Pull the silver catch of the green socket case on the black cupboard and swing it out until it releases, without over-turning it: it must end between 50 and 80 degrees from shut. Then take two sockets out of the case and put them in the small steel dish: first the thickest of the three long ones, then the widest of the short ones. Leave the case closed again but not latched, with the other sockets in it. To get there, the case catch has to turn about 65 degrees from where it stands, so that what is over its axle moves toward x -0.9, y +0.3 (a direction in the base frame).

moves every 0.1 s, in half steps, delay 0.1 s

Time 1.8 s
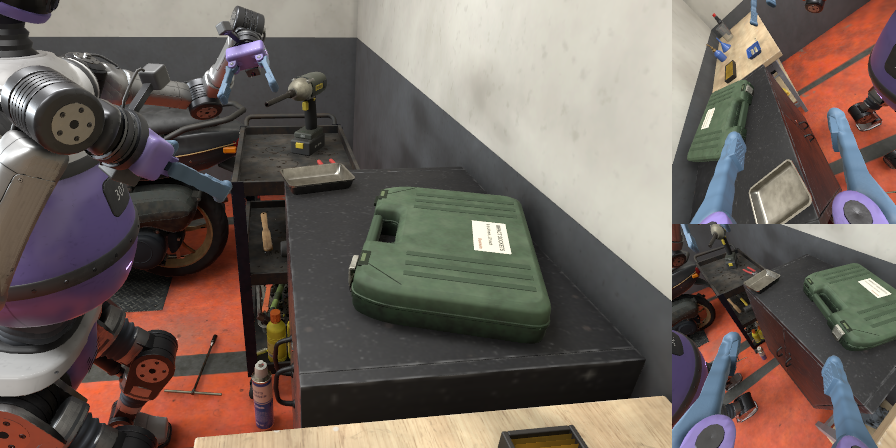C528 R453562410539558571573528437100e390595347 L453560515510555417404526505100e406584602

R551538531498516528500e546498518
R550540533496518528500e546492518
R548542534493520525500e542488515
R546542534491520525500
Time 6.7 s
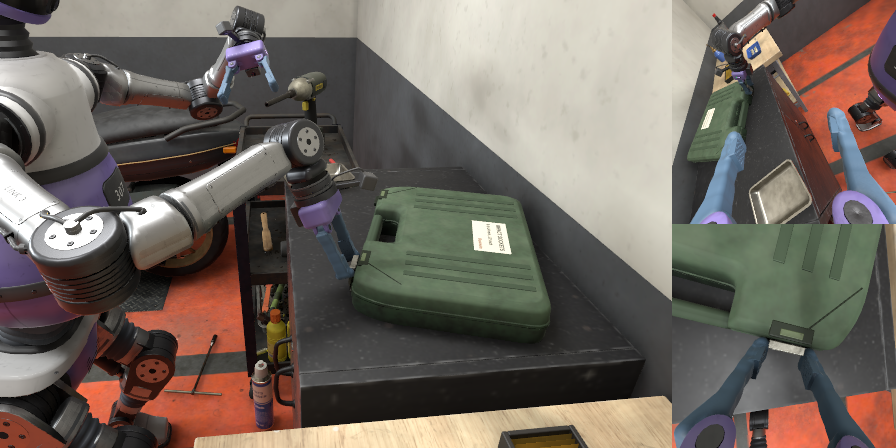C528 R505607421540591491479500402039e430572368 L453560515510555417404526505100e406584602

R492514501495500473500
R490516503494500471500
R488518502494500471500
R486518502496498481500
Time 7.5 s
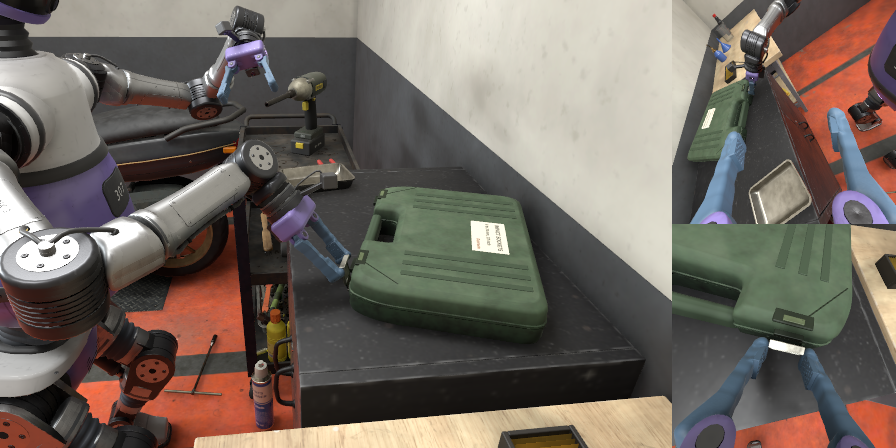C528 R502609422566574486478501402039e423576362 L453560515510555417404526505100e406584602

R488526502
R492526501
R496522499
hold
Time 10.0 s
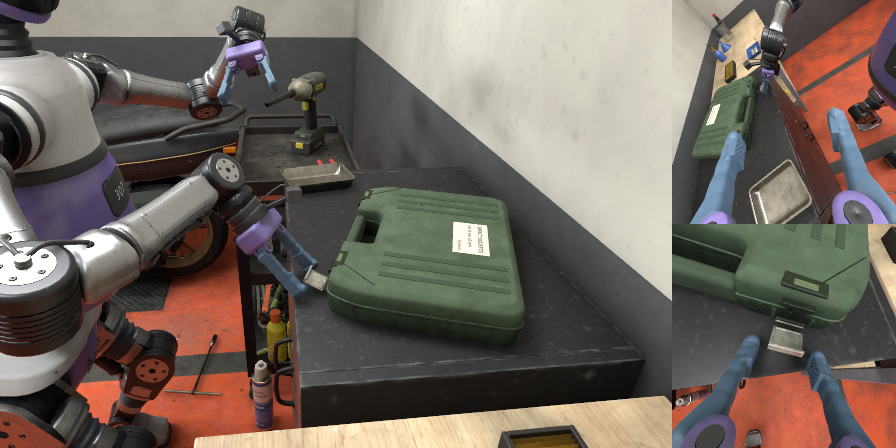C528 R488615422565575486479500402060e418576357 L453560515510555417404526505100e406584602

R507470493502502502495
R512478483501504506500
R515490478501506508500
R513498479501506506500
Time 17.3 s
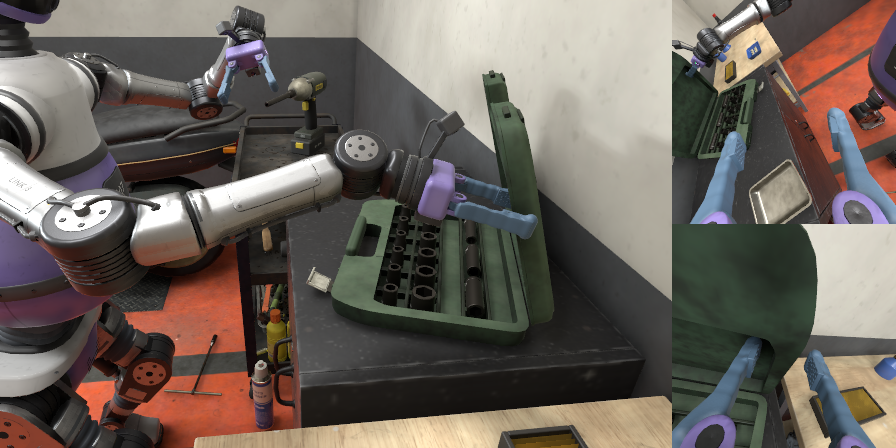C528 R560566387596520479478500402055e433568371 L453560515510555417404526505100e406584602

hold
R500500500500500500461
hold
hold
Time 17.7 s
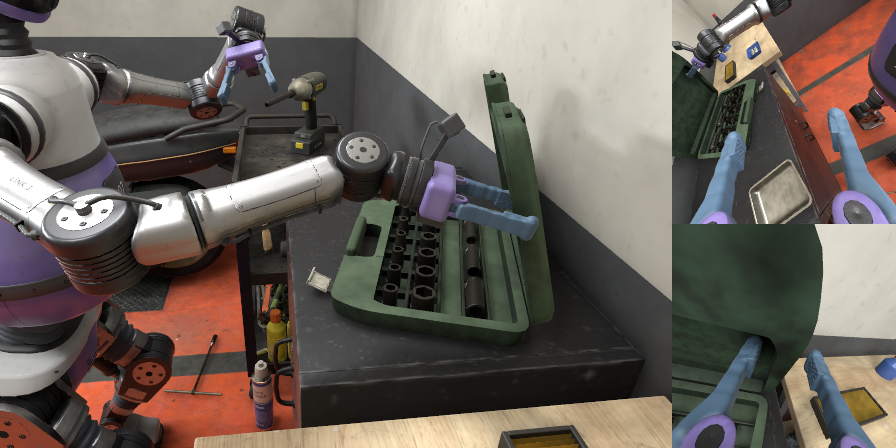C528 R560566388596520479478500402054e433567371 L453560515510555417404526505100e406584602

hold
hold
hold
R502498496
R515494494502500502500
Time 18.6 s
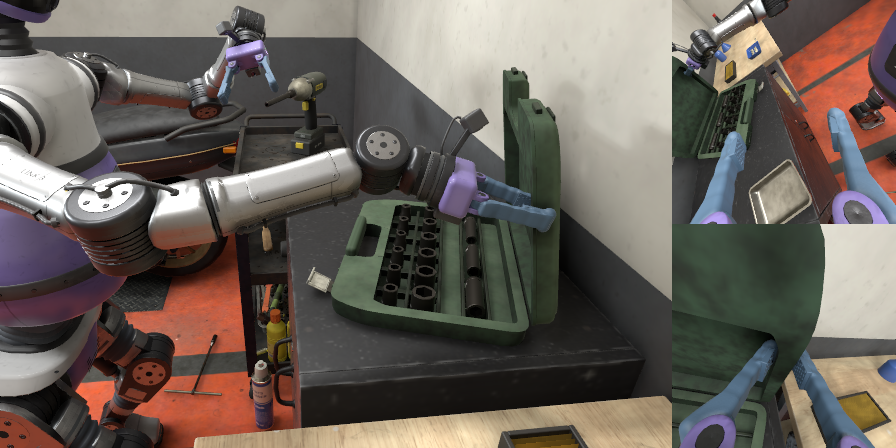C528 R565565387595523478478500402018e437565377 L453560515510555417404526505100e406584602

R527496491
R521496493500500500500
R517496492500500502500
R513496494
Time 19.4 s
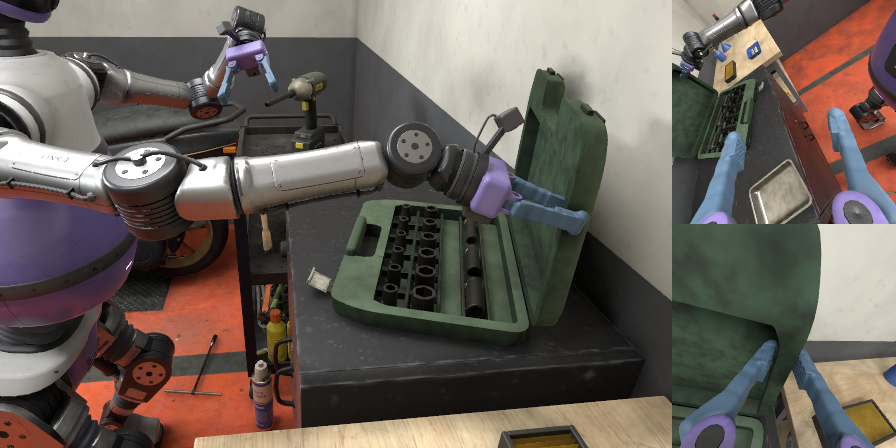C528 R574565385594527479478500402018e443560390 L453560515510555417404526505100e406584602

R502496496500500498527
R504496497
hold
R498494498
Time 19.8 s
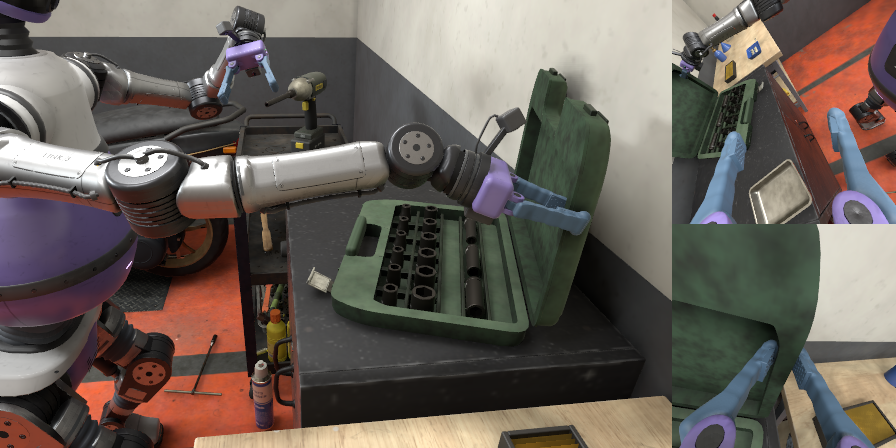C528 R575565385594527479478500402018e443560391 L453560515510555417404526505100e406584602

R486492500
R471488504
R454492512500500502500
R449504522501500506540
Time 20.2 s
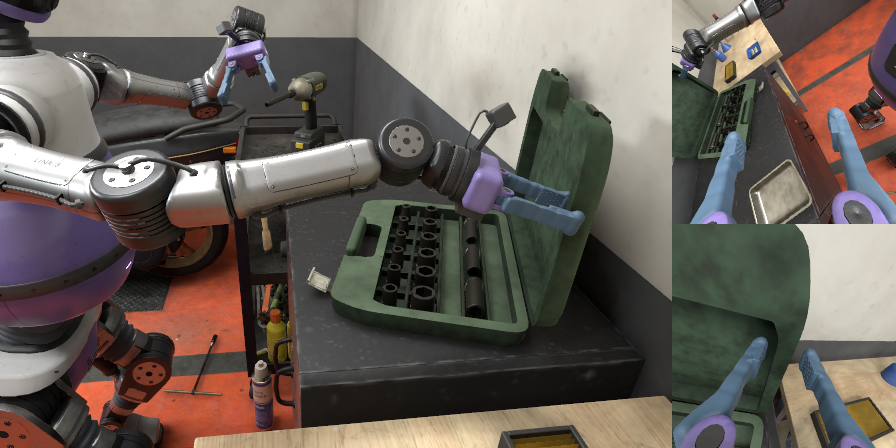C528 R570563385594527479478500402045e441561385 L453560515510555417404526505100e406584602

R450528530502500512540
R451548536504498519536
R454566543505496525500
R456578547506496529500
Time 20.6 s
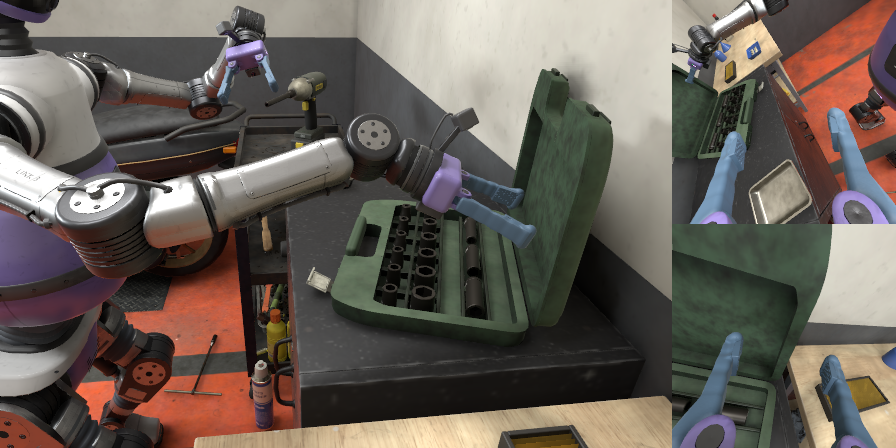C528 R559570392591537480479500402095e435564375 L453560515510555417404526505100e406584602

R457582551506496529500e497510496
R457580549506496529500
R461574550506496529500
R466568548504496529500
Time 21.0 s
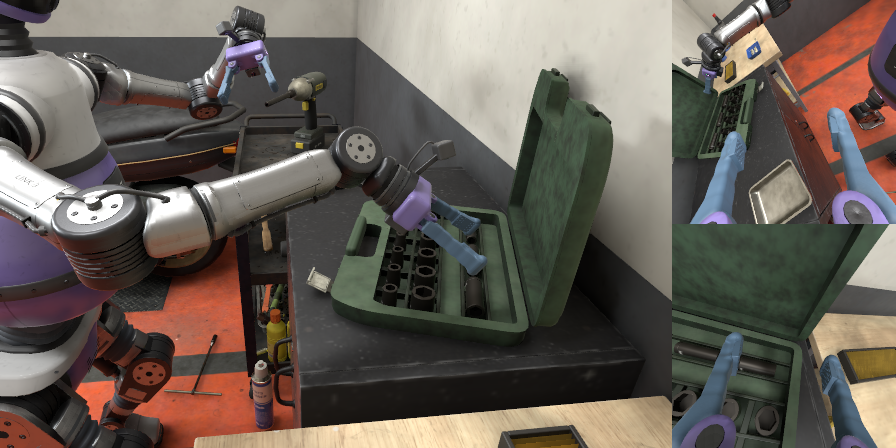C528 R549588402581556485482500402095e434567373 L453560515510555417404526505100e406584602

R475554539505498525500
R482536528504498519500
R490518515503498510500
R497508508
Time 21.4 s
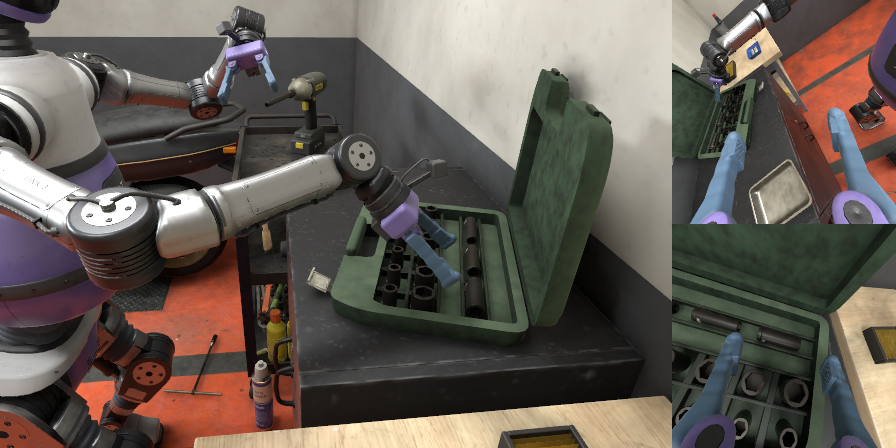C528 R544598410572569488484500401095e436569376 L453560515510555417404526505100e406584602

R499502504500500502500
hold
R500500500
hold
R502502498
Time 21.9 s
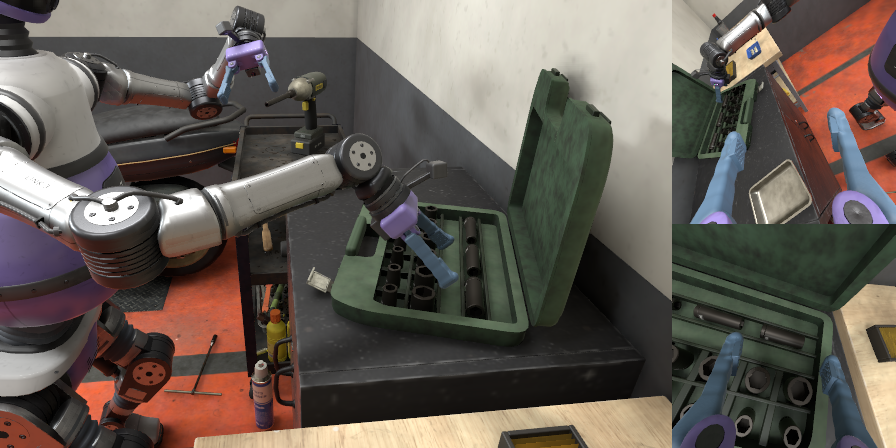C528 R544599411571570488484500401095e436569377 L453560515510555417404526505100e406584602

R518510498500502500500
R535522496500506500500
R545534496500506500500
R547542494500506500500
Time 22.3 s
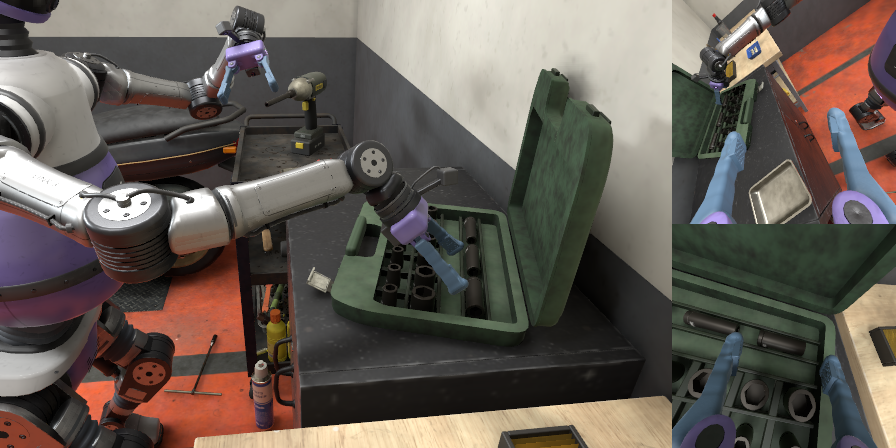C528 R549602410570570486481500402095e438570381 L453560515510555417404526505100e406584602

R539542495
R527540495
R517530496
R508518499
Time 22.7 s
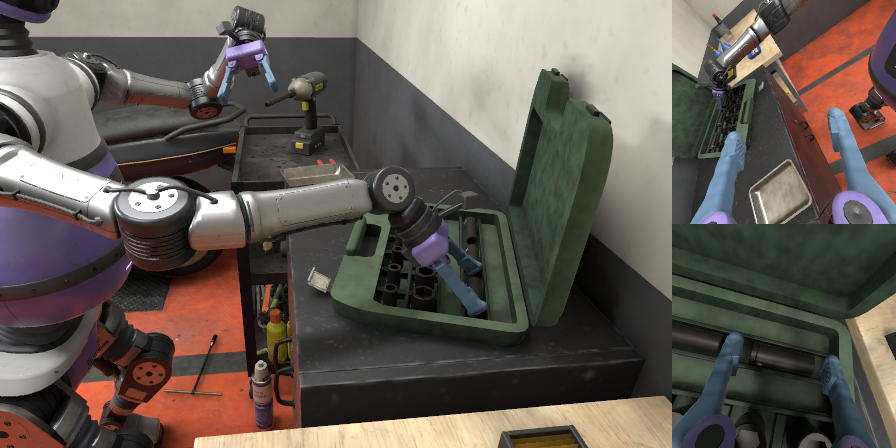C528 R557611409570570485479500402095e442572391 L453560515510555417404526505100e406584602

R502508500
hold
hold
R500500500500502500473
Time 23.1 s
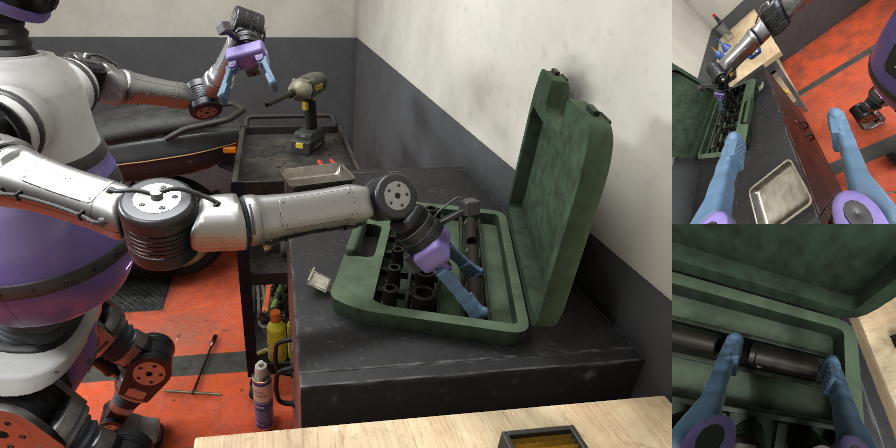C528 R557613409570570485479500402095e442573393 L453560515510555417404526505100e406584602

hold
R500500500500500500500
hold
hold
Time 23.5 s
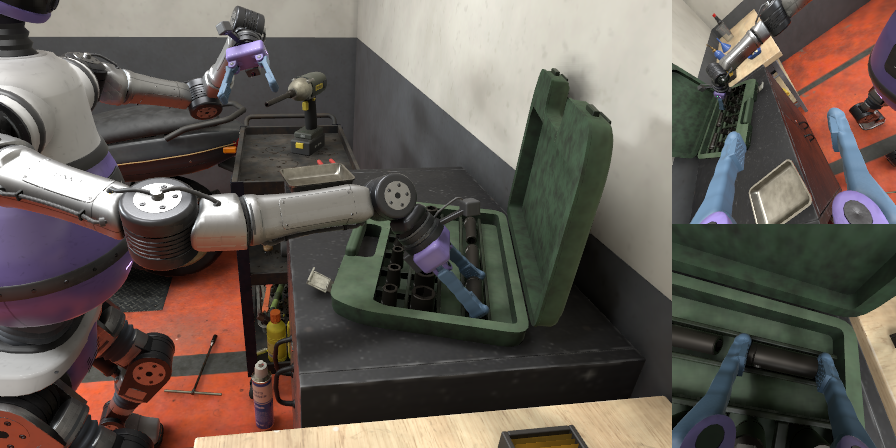C528 R557613409570570485479500402078e442573393 L453560515510555417404526505100e406584602

hold
R500484502
R496466503
R482450514
R466446526500498500500
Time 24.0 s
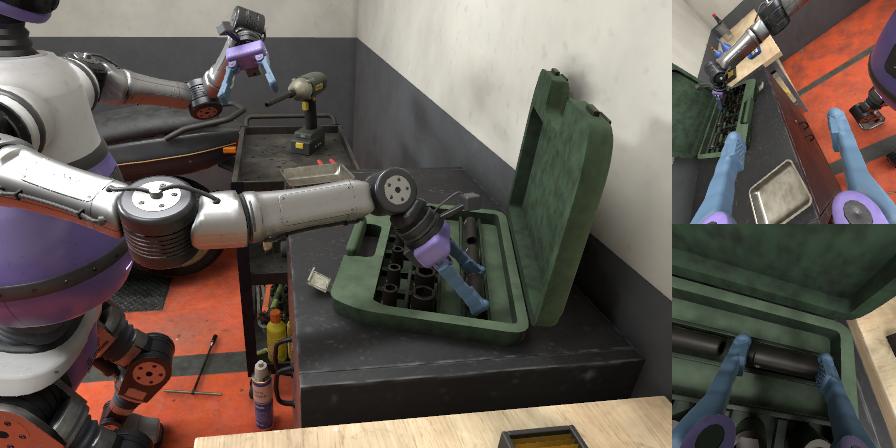C528 R557610409570570485479500402078e442572392 L453560515510555417404526505100e406584602

R456454543500494500500
R454466559500488502500
R463480572500478502500
R472492579498470502500
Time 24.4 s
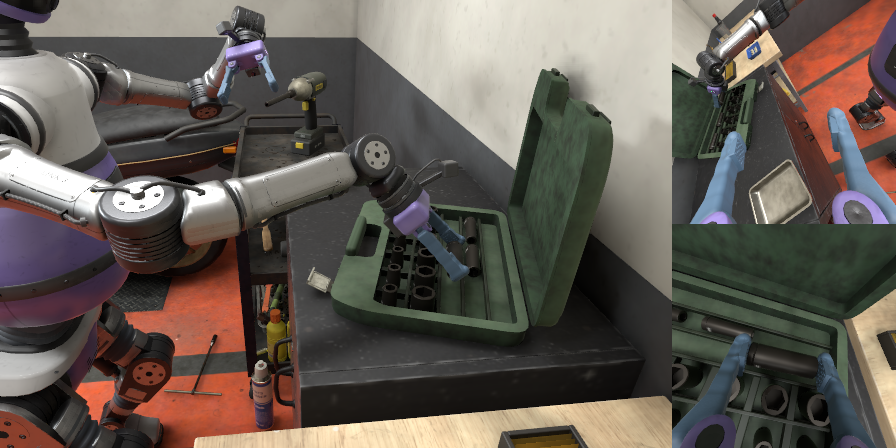C528 R548600418570570488483500401078e440569385 L453560515510555417404526505100e406584602

R477500582498466504500
R481500584498464504500
R481498584498462502500
R481498584498462502500
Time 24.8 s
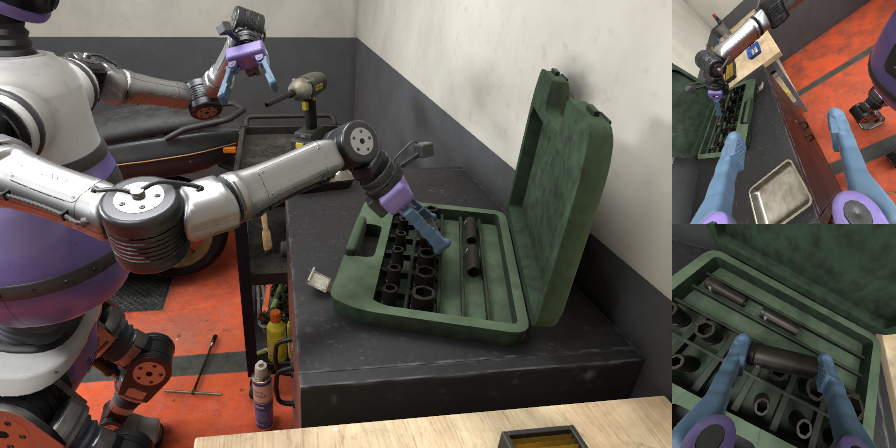C528 R543599436570571504508498400078e441570386 L453560515510555417404526505100e406584602

R481500582499464504500
R481500584499464504500
R475500582498464502500
R472498579498464502500e507494521
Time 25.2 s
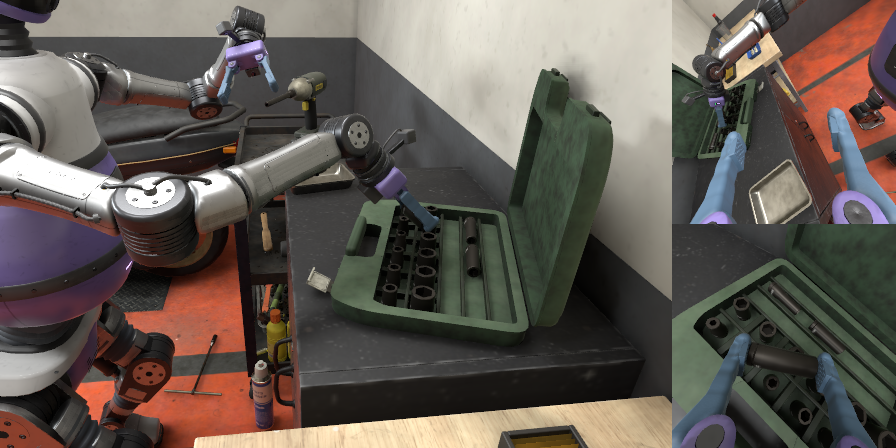C528 R539599453565573520533497406078e442570391 L453560515510555417404526505100e406584602

R464500574498464502500
R458500573498464502500
R455502571499464504500
R453502571498464504500
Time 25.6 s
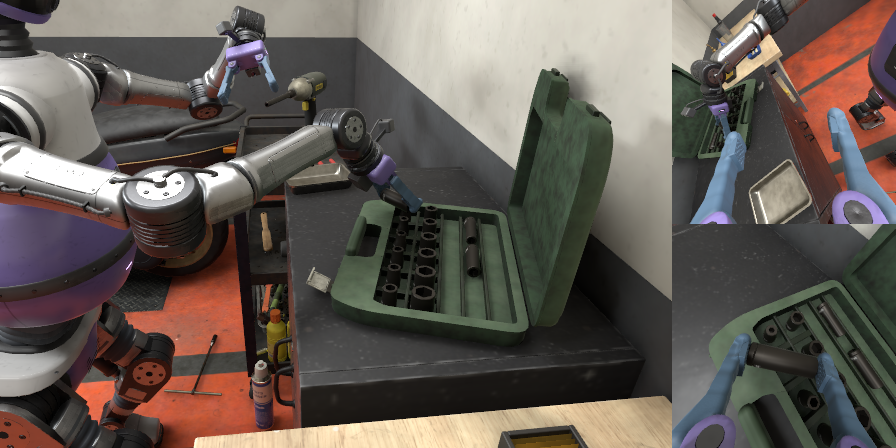C528 R531599472555574538560495420078e444570396 L453560515510555417404526505100e406584602

R453502571498464504500
R453500571498464504500
R453500571498464502500
R453500571498464502500
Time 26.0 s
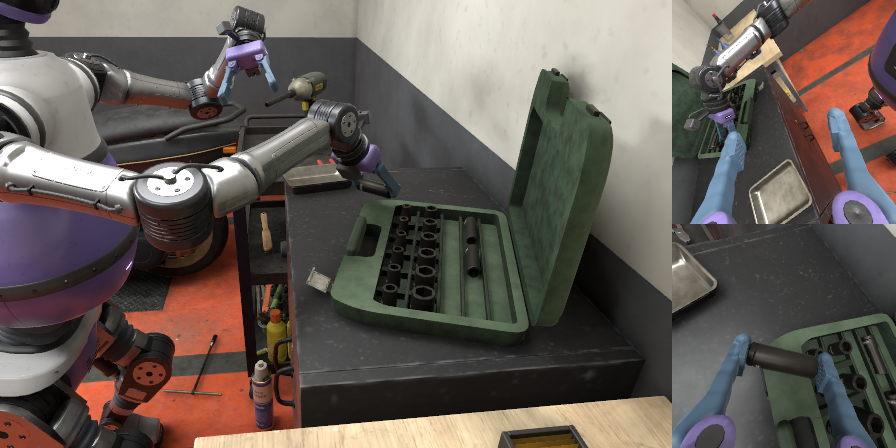C528 R522599486543576548578496437078e445571401 L453560515510555417404526505100e406584602

R453500571498464504500
R455500571499464504500
R453500569500464502500
R453502569498464502500
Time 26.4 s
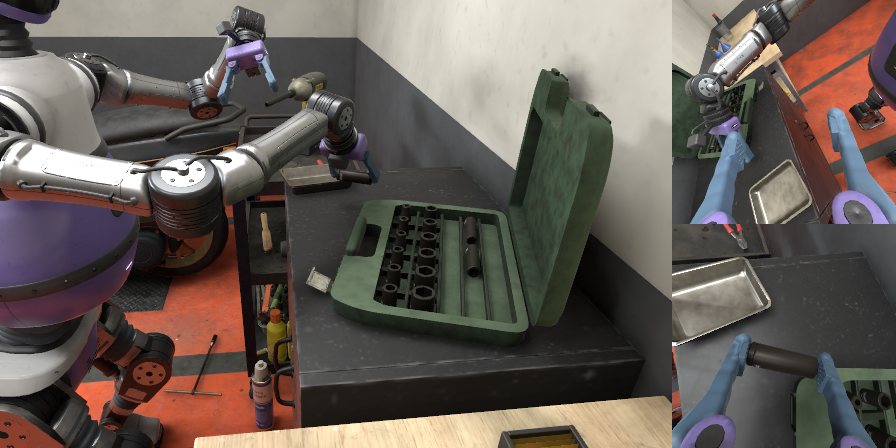C528 R510600503524578558593497464078e446571411 L453560515510555417404526505100e406584602

R453502569498466502500
R453500569498466502500
R453500569498464504500
R453502567498466504500
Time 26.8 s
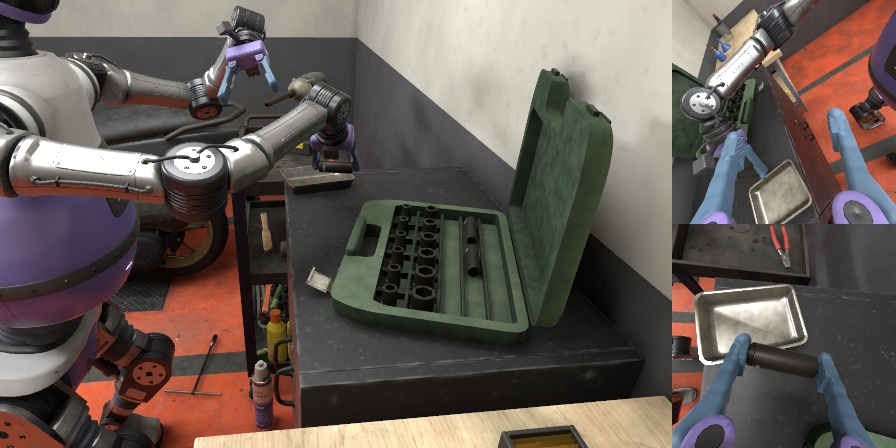C528 R500600519507579561600498491078e447571424 L453560515510555417404526505100e406584602

R456508563498472502500
R460514557498480500500
R470514543500490500500
R482512528500496500500
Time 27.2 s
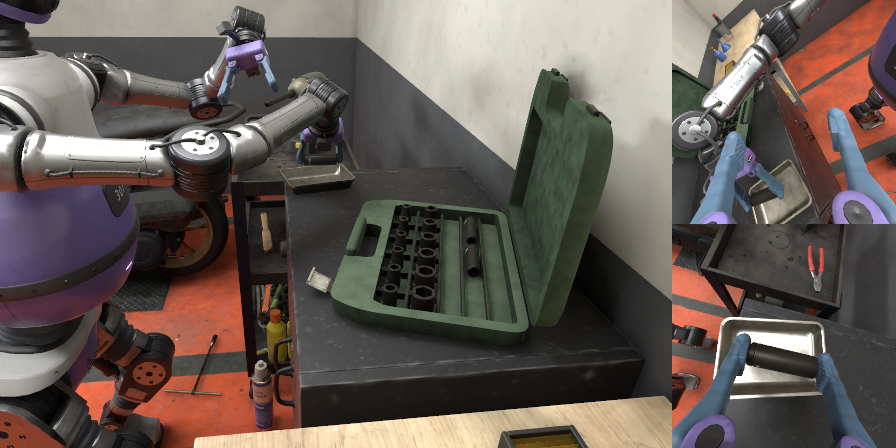C528 R490602533492580559599500513078e444569439 L453560515510555417404526505100e406584602

R492508515
R495506507
hold
hold
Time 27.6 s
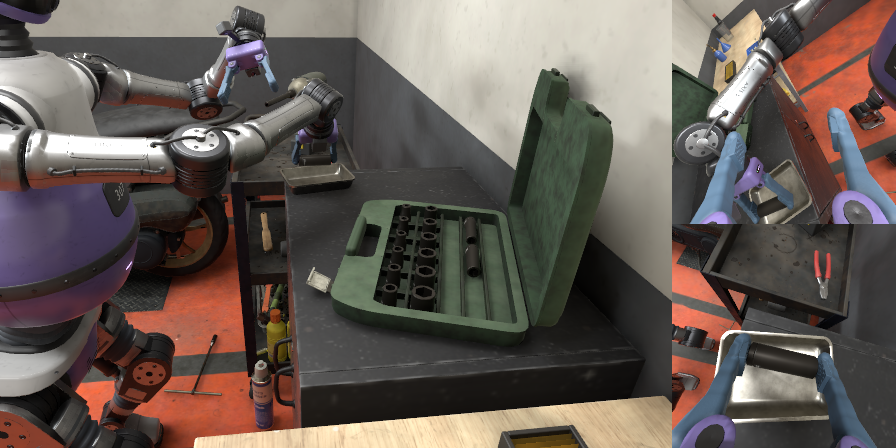C528 R487604537491580559599500515078e443570442 L453560515510555417404526505100e406584602

hold
R500512500
R500526500
R500536502
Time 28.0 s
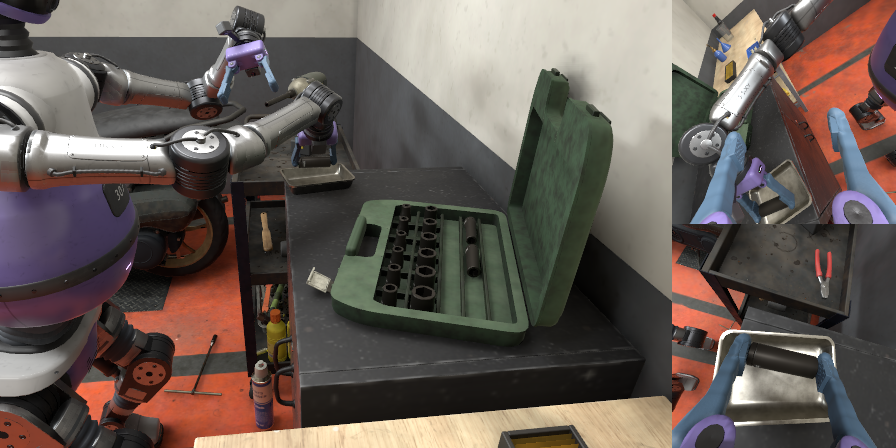C528 R487606537491580559599500515078e443571442 L453560515510555417404526505100e406584602

R500538502
R500530502
R500520500500500500513
hold
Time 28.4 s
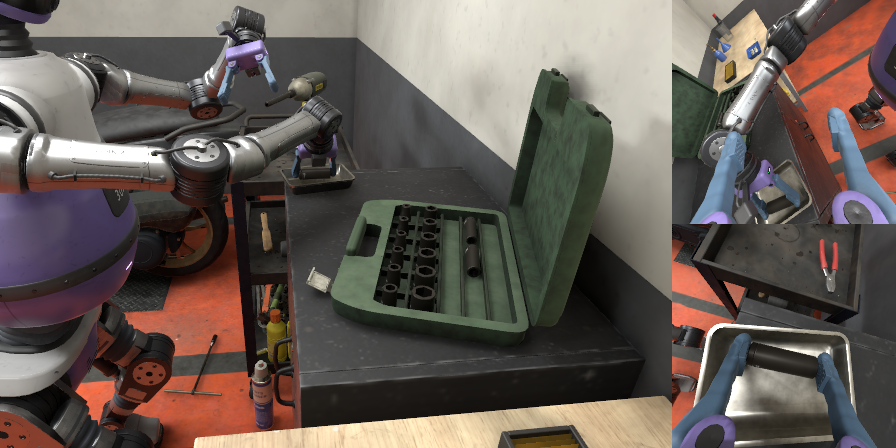C528 R487614538491580559599500515078e442574442 L453560515510555417404526505100e406584602

hold
hold
R500502500
hold
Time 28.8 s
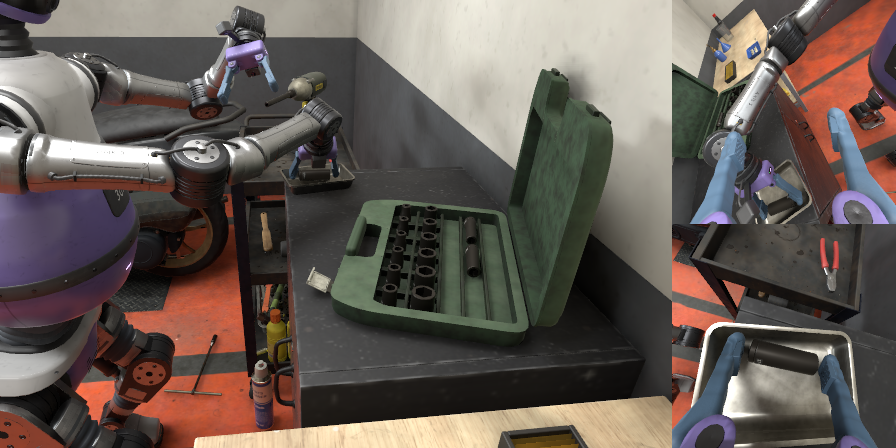C528 R487614538491580559599500515091e442575442 L453560515510555417404526505100e406584602

hold
hold
hold
R500482498
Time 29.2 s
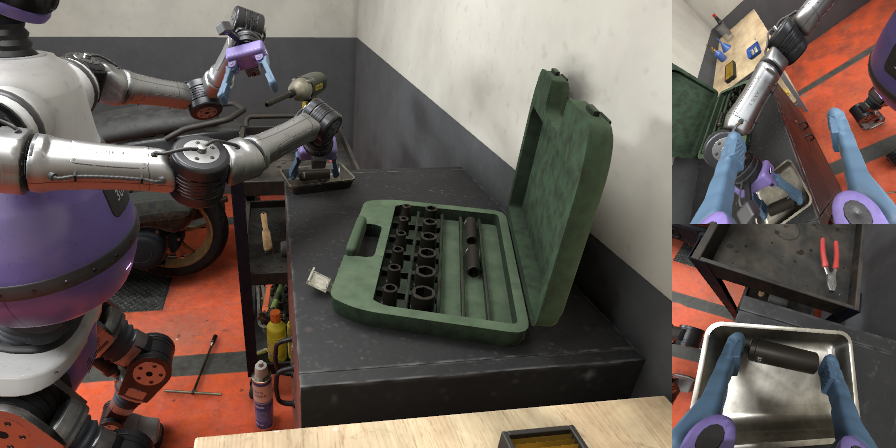C528 R487614538491580559599500515091e442575442 L453560515510555417404526505100e406584602

R505462493
R515448480500502500500
R523444463500504500460
R538454442500512500460
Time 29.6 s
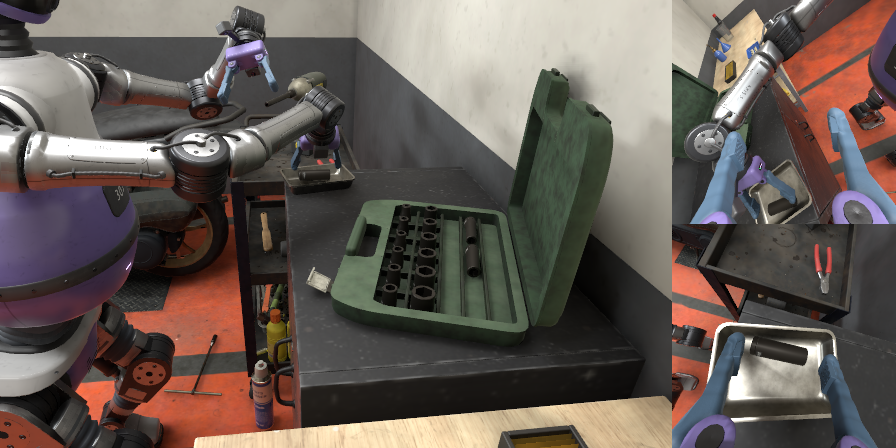C528 R489606534492580559599500514091e443572441 L453560515510555417404526505100e406584602

R548472427500520502460
R555486418500528502460
R557494415498532500481
R558496411498532500500
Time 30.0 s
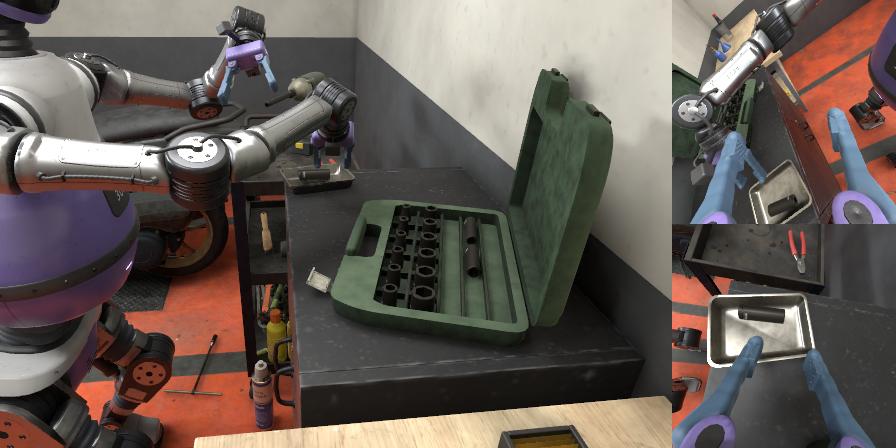C528 R500600518502580560600501496047e446569428 L453560515510555417404526505100e406584602

R560496411500532500500
R559498413500532500500
R558498413498532502500
R560496411498534502500
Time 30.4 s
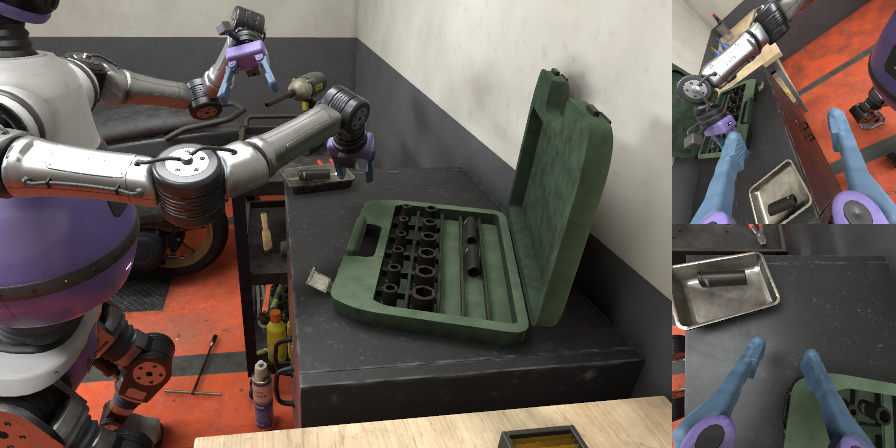C528 R513599498516581557596501472046e447569414 L453560515510555417404526505100e406584602

R560498411500534500500
R558498411498532500500
R556498410498532500500
R554498410498532500500
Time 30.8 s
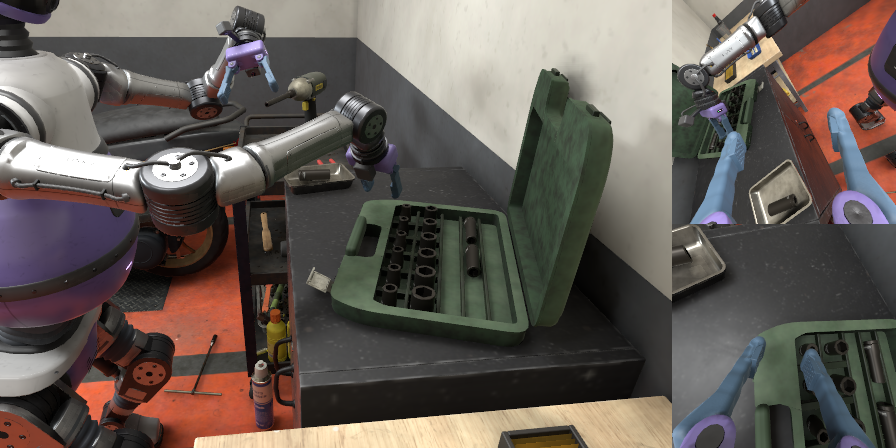C528 R526598478529581550586501449046e446567405 L453560515510555417404526505100e406584602

R548498409500530500500
R534500406500526500500
R519502400498520500500
R505504398498516500500
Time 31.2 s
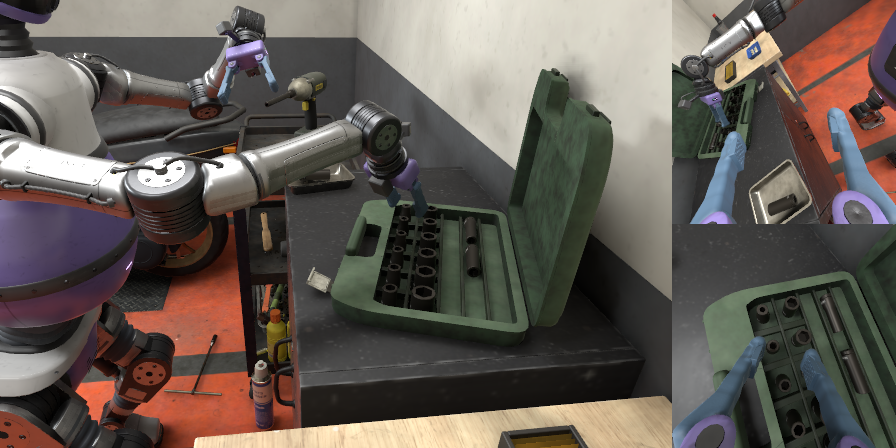C528 R535598458539582543573501431046e445566397 L453560515510555417404526505100e406584602

R499504397500516500500
R497504397500516500500
R495506395500514502500
R495504395500514502500
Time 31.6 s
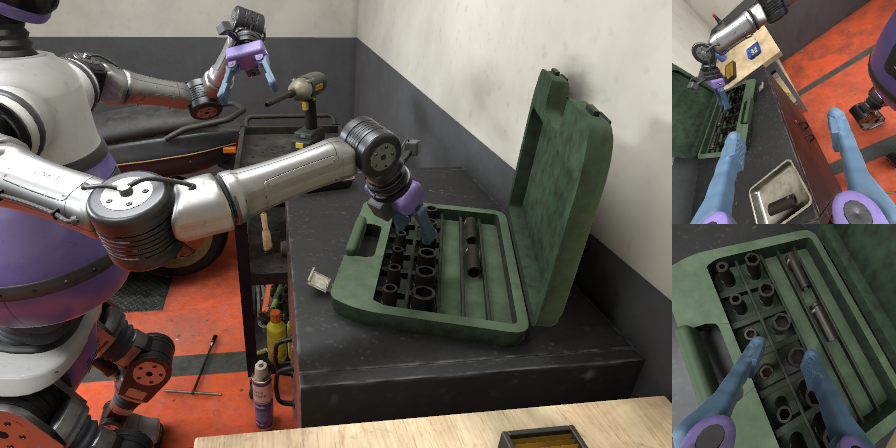C528 R535599437544582538565500424046e439567383 L453560515510555417404526505100e406584602

R497504397498514500500
R496506403498512500500
R493508410500510500500
R494508435500506500500
